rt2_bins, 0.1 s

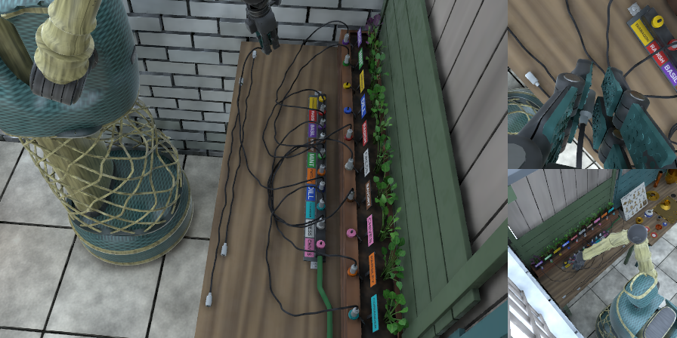R 625 55 248, 22 15 -96, 54 -84 -1, 13. Base. Camera 649 -1117 1246, -3 57 -82, 100 6 0

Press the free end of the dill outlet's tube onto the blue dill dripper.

0 137 121 131 123 138 107 255 128 128 128
